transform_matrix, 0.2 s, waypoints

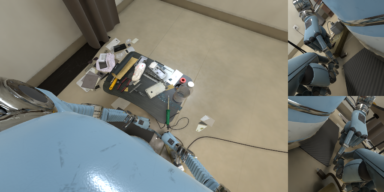R 336 -125 43, 8 -9 -99, 21 98 -7, 0, tips 34 119 86, 32 167 126, 6 63 69, -9 58 62, -21 58 56. L 342 48 42, 13 7 -99, -15 99 5, 0, tips 34 -119 86, 32 -168 127, 6 -62 69, -9 -58 63, -21 -58 57. Camera 277 29 925, 31 19 -93, 52 -86 0
right matrix: -0.974 0.211 0.085 0.336 0.203 0.975 -0.090 -0.125 -0.102 -0.071 -0.992 0.043; gripper: 0.000; thumb: 0.034 0.119 0.086; index: 0.032 0.167 0.126; middle: 0.006 0.063 0.069; ring: -0.009 0.058 0.062; little: -0.021 0.058 0.056
left matrix: -0.981 -0.146 0.131 0.342 -0.137 0.988 0.073 0.048 -0.140 0.054 -0.989 0.042; gripper: 0.000; thumb: 0.034 -0.119 0.086; index: 0.032 -0.168 0.127; middle: 0.006 -0.062 0.069; ring: -0.009 -0.058 0.063; little: -0.021 -0.058 0.057

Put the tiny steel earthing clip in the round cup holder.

right matrix: -0.973 0.213 0.085 0.338 0.205 0.975 -0.090 -0.128 -0.102 -0.070 -0.992 0.027; index: 0.032 0.171 0.125; ring: -0.010 0.058 0.063; little: -0.020 0.058 0.056
left matrix: -0.983 -0.131 0.128 0.343 -0.122 0.990 0.074 0.051 -0.137 0.057 -0.989 0.028; thumb: 0.034 -0.118 0.085; index: 0.032 -0.171 0.125; middle: 0.006 -0.062 0.068; ring: -0.009 -0.059 0.062
